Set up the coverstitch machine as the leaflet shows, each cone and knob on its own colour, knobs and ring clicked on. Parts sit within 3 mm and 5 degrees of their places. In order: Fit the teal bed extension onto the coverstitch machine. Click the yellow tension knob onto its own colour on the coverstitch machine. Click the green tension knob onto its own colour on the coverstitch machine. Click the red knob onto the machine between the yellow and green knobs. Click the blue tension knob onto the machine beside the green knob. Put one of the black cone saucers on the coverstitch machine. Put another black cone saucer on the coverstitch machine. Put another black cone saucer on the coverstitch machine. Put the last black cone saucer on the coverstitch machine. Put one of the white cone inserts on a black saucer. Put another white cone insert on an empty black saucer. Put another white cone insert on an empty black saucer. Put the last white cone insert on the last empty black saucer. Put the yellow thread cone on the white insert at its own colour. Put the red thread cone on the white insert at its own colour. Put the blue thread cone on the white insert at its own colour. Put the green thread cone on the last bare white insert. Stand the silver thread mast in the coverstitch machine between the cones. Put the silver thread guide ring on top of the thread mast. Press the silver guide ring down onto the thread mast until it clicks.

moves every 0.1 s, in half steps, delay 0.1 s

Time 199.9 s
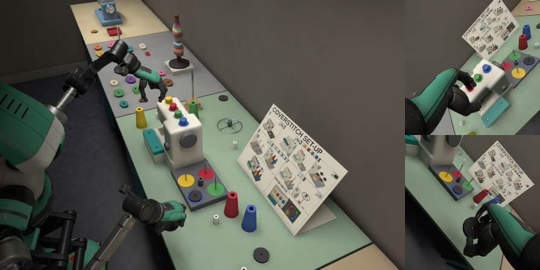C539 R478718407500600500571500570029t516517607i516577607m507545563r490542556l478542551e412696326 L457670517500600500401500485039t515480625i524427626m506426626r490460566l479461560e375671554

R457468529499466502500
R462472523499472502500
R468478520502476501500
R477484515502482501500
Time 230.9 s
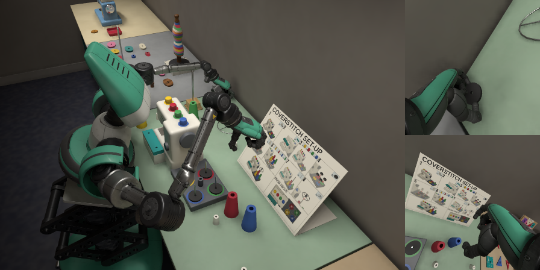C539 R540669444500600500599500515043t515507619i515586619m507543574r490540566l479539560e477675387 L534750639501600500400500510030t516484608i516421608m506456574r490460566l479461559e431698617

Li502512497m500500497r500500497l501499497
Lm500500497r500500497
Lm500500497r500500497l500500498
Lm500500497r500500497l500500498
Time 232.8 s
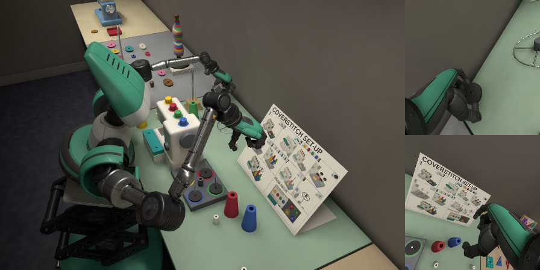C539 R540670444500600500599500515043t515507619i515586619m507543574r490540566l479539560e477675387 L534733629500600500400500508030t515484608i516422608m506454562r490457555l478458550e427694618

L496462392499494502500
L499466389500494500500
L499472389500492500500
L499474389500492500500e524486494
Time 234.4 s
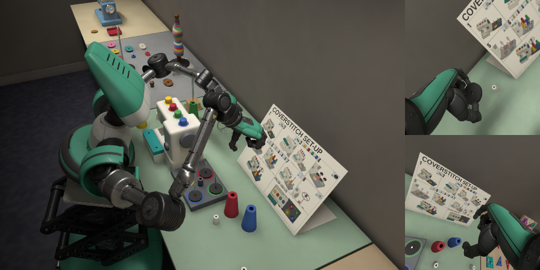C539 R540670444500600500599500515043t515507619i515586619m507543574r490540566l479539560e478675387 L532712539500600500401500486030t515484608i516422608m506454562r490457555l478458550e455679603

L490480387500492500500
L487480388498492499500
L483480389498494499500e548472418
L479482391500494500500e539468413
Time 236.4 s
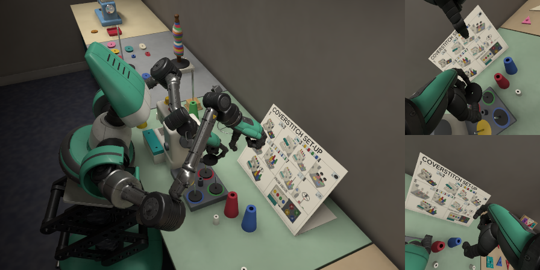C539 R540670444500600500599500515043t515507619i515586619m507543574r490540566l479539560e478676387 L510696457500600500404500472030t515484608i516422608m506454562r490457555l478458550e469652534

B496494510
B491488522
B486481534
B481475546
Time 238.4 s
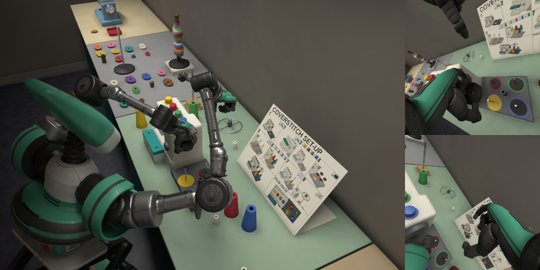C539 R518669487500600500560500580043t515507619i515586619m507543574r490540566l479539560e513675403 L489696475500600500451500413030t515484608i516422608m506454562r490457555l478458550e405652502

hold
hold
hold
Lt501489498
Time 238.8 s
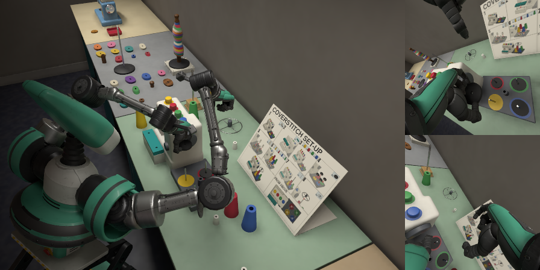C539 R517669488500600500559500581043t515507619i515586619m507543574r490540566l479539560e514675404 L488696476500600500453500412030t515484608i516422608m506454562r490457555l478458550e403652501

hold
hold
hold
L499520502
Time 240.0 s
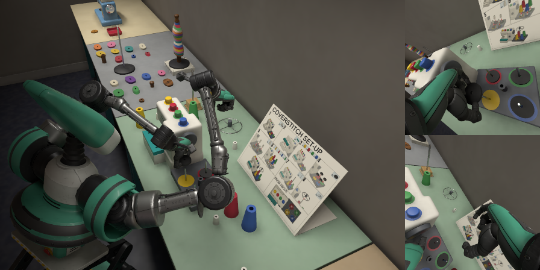C539 R518670488500600500559500581043t515507619i515586619m507543574r490540566l479539560e514675404 L487717478500600500454500411030t516484608i516422608m506454562r490457555l478458550e406662507

hold
hold
hold
L502504494
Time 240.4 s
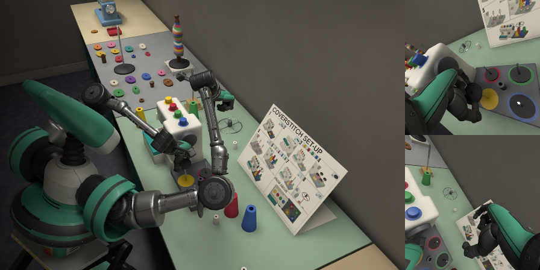C539 R517669488500600500559500581043t515507619i515586619m507543574r490540566l479539560e514675404 L486722478500600500454500411030t516484608i516422608m506454562r490457555l478458550e407665508

L505510491
L504516493
L503516497e509518502
L500514500e507528511
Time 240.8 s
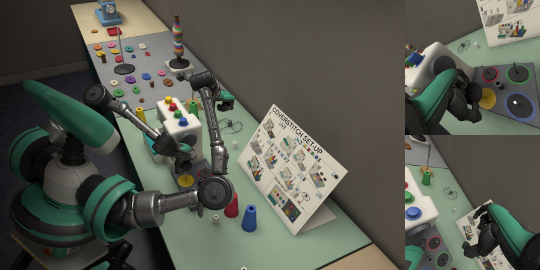C539 R518670488500600500559500581043t515507619i515586619m507543574r490540566l479539560e514675404 L487724477500600500454500411030t516484608i516422608m506454562r490457555l478458550e408666507

L500512500e506524508
L500514500e506516505
L498512499
L498508499
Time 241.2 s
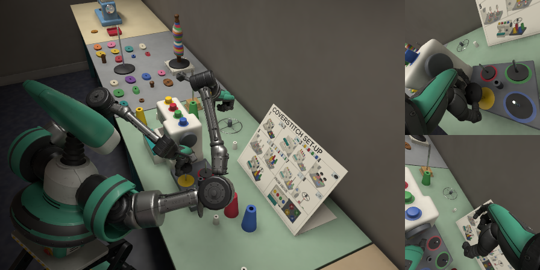C539 R517670488500600500559500581043t515507619i515586619m507543574r490540566l479539560e514675404 L487727477500600500454500411030t516484608i516422608m506454562r490457555l478458550e409670509

hold
hold
hold
L500514500
L498528499e505524507
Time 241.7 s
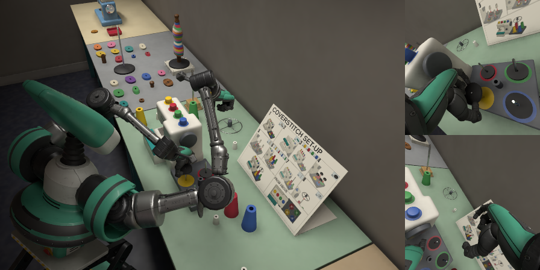C539 R517670488500600500559500581043t515507619i515586619m507543574r490540566l479539560e514675404 L487728477500600500454500411030t516484608i516422608m506454562r490457555l478458550e409671509

L498544499e511544509
L500550500e511556512
L500550500e509558511
L498544499e505552509
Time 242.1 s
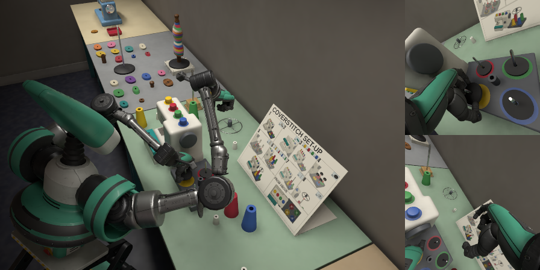C539 R517670488500600500559500581043t515507619i515586619m507543574r490540566l479539560e514675404 L487736477500600500454500411030t516484608i516422608m506454562r490457555l478458550e411678511

L498532499e503540505
L500522500500498500500e503532503
L500512500
hold
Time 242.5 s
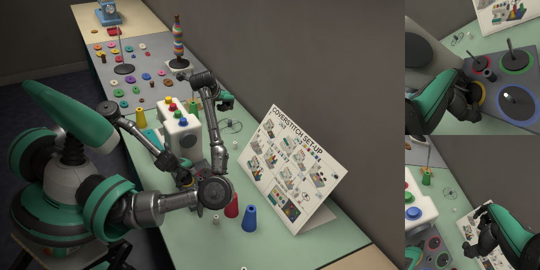C539 R517669488500600500559500581043t515507619i515586619m507543574r490540566l479539560e514675404 L487743476500600500454500411030t516484608i516422608m506454562r490457555l478458550e412687512

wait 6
L500498500t500494499i500506499
L500496500t500501500i500501500
L500494500t500501502i500499502
L500490500t500502503i500498503
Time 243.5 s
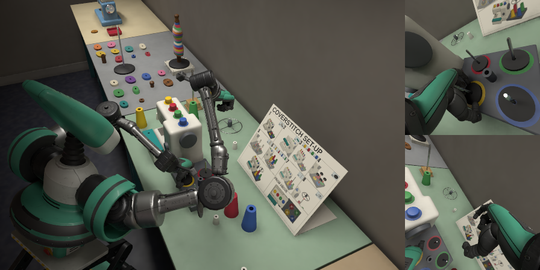C539 R517670488500600500559500581043t515507619i515586619m507543574r490540566l479539560e514675404 L487743477500600500454500411031t516484608i516422609m506454562r490457555l478458550e412688512

L499490502t500502504i500498504
L500488500t500502504i500498505
L500490500t500504507i500495508m500501504r500502504l500502503
L498490499t499504505m500501506l500501503
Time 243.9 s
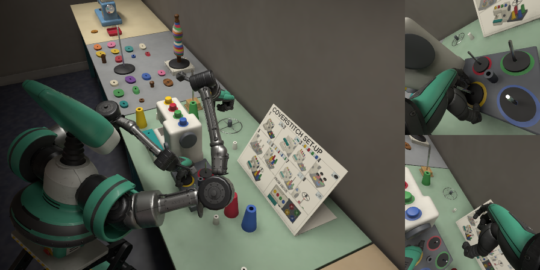C539 R517669488500600500559500581043t515507619i515586619m507543574r490540566l479539560e514675404 L487741477500600500454500411035t516487612i516419613m506454562r490457555l478458550e412687512

L498492499i499497504r500502507l501502506
Lt499503502m500500506r500500504l501501503
Li500499500m500500505r500500503
L500500500m500501505r500500502l500500502
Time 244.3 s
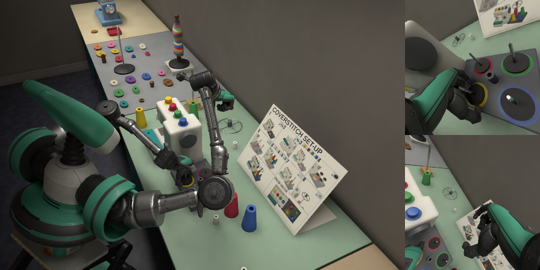C539 R517669488500600500559500581043t515507619i515586619m507543574r490540566l479539560e514675404 L487740477500600500454500411041t515491617i515414620m506456569r490459562l478460556e412686512

Lr500500502
L500488500r500500502
L500464500m500500501r500500502l500500502
L500444500
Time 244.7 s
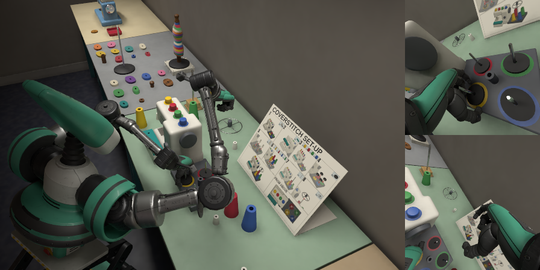C539 R517670488500600500559500581043t515507619i515586619m507543574r490540566l479539560e514675404 L487739477500600500454500411042t515493618i515414620m506457574r490459564l478460558e412686512

L498436499r500501501l501500501e494454495
L498450499r500501501l501501501e492450494
L500472500e494466495
hold
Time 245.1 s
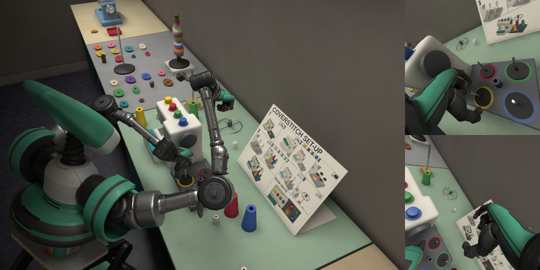C539 R517670488500600500559500581043t515507619i515586619m507543574r490540566l479539560e514676404 L487728476500600500454500411043t515493618i515414620m506456574r490460566l479460559e411679511

hold
hold
hold
Lt501502501i500497502m500500504
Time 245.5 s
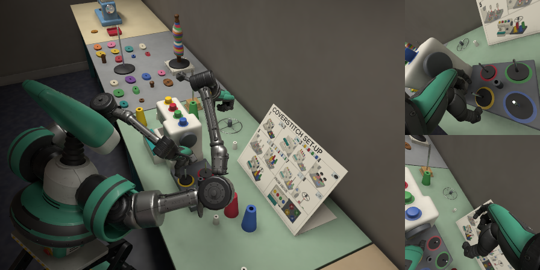C539 R517670488500600500559500581043t515507619i515586619m507543574r490540566l479539560e514675404 L487728477500600500454500411043t515493618i515414620m506456574r490460566l479461560e411677511

Lt501508504i503491505m499495522
Lt500514505i505488506m499477542
Lt501516504i506485503m500446545
Li506491500m501444528
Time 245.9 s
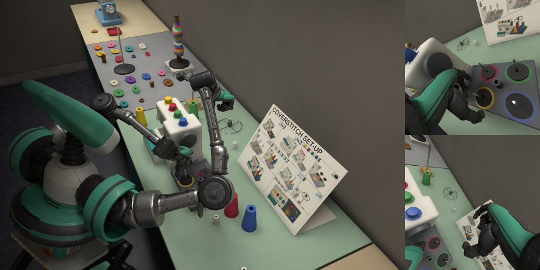C539 R517669488500600500559500581043t515507619i515586619m507543574r490540566l479539560e514675404 L487728477500600500454500411065t515504623i519402625m505446607r490460566l479461560e411677511

Lt500506499i504495499m501462508
Lm501482500
Lt499501500
Li500499500
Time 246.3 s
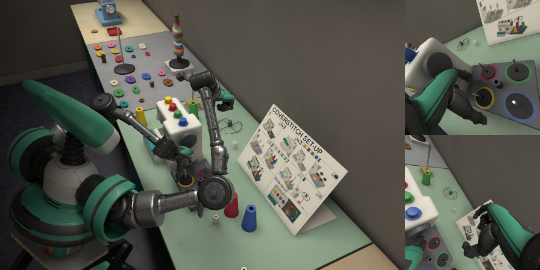C539 R517669488500600500559500581043t515507619i515586619m507543574r490540566l479539560e514675404 L487728477500600500454500411096t516512623i524395624m506396625r490460566l479461560e411677511

hold
hold
hold
R511500483 L501476498t500493501i500503501m500503500e498478493
R523500467 L504452498t500489501i500508501m500509500e492454488
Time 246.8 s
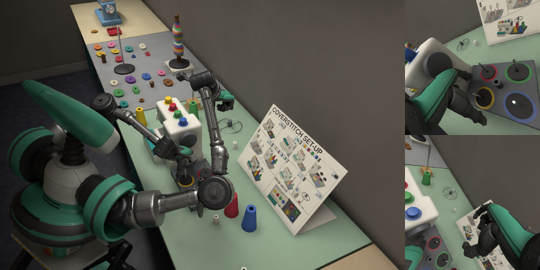C539 R517669488500600500559500581043t515507619i515586619m507543574r490540566l479539560e514675404 L487728477500600500454500411096t515512623i524394624m506394626r490460566l479461560e411677511

R535500449 L505430497t500486501i500511501m500512500e489432475
R539500441 L507420495t500487500i500512500m500511500e487436476
R544500435 L508404499500498500500t500488500i500511500m500511500e482430469
R548500433 L508394506t500487500i500511500m500512500e480426462
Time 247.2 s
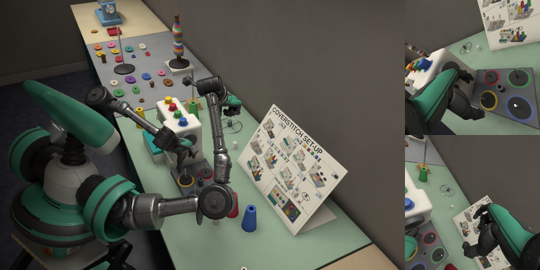C539 R524670479500600500559500581043t515507619i515586619m507543574r490540566l479539560e515678396 L488716476500600500455500411077t515498624i524406625m506405626r490460566l479461560e409666507

R544500438 L504388517500496500500i500512500m500512500e477430462
R538500446 L502390528t500493500i500511500m500512500e478452476
R530500458 L496400549500496500500i500510500m500511500e478470495
R524500468 L487412568500494500500t500497500i500505500m500506500e474478509
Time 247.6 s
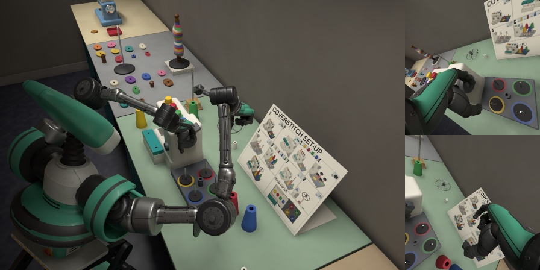C539 R532670468500600501559500581043t515507619i515586619m507543574r490540566l479539560e514681387 L489697478500600500456500410053t515486624i524418625m506418626r490460566l479461560e404653500

R513500482 L477430583500494500500t500497500i500504500m500504500e467484524
L468444594500494500500t500497500e459488536
L462462601t500499500m500502500e452494548
L458472603500502500500t500492499i500505499m500505499r500500498l500499498e446498554
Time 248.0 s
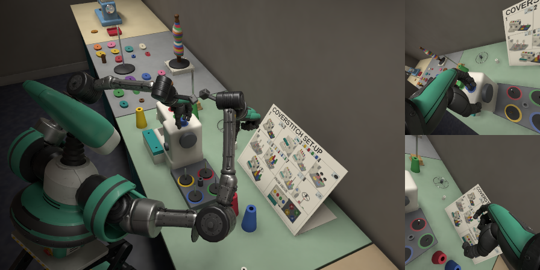C539 R536670462500600500559500581043t515507619i515586619m507543574r490540566l479539560e513682384 L486679495500600500460500408040t515482624i524426626m506426626r490460566l479461560e398650504

L455484603500506500500t500498500i500501500m500501500r500500499l500499500e441506558
L452490603500508500500i500499500m500499500r500500501e438512558
L451498605500508500500m500497500r500500501l500500501e438516555
L454504605500510500500e439520551
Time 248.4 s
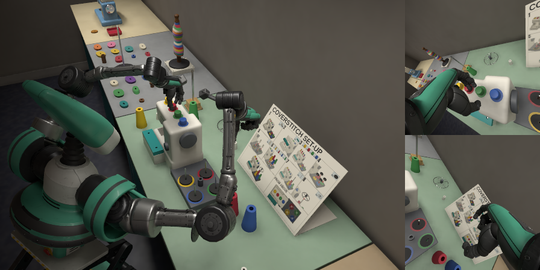C539 R536670462500600500559500581043t515507619i515586619m507543574r490540566l479539560e513682384 L478675513500600500458500409033t515478624i524429625m506429625r490460565l479460559e386650516

L454510605500510500500t500501500e440522546
L455516603502510501500e446534546
L456522602501508498500
L458530600500508500500
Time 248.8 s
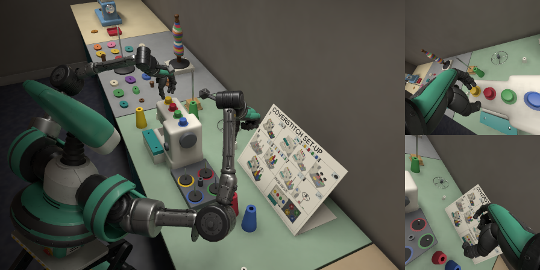C539 R536670462500600500559500581043t515507619i515586619m507543574r490540566l479539560e513682384 L467676537500600500451500413037t515479624i524427625m506427625r490460566l478460560e374655526

L460538600500508500500
L463550594500508500500
L466564587500506500500
L471574581e462536520
